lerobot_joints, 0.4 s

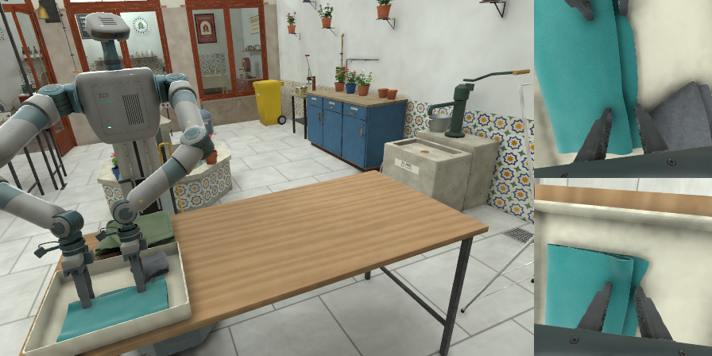R joints 68 31 -104 85 -121 59 -24, 654 -193 27, 21 0 -98, -98 0 -21, 39. L joints 69 5 -107 70 63 -62 -14, 654 -31 27, 20 0 -98, -98 1 -20, 38. Torso joints 855. Base. Camera 1589 120 728, -87 30 -39, 35 93 -7
{"right_j1.pos": 68.0, "right_j2.pos": 31.2, "right_j3.pos": -104.1, "right_j4.pos": 84.8, "right_j5.pos": -120.7, "right_j6.pos": 58.5, "right_j7.pos": -23.6, "right_grip.pos": 30, "left_j1.pos": 69.1, "left_j2.pos": 5.1, "left_j3.pos": -107.2, "left_j4.pos": 69.8, "left_j5.pos": 62.7, "left_j6.pos": -62.3, "left_j7.pos": -13.7, "left_grip.pos": 30, "t1.pos": 855.2, "forward.pos": 0.0, "left.pos": 0.0, "turn_left.pos": 0.0}

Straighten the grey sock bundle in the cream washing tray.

{"right_j1.pos": 66.9, "right_j2.pos": 33.1, "right_j3.pos": -104.3, "right_j4.pos": 89.3, "right_j5.pos": -128.5, "right_j6.pos": 57.6, "right_j7.pos": -17.5, "right_grip.pos": 23, "left_j1.pos": 68.9, "left_j2.pos": 6.3, "left_j3.pos": -108.6, "left_j4.pos": 74.9, "left_j5.pos": 55.7, "left_j6.pos": -61.9, "left_j7.pos": -6.7, "left_grip.pos": 23, "t1.pos": 855.0, "forward.pos": 0.0, "left.pos": 0.2, "turn_left.pos": 0.0}
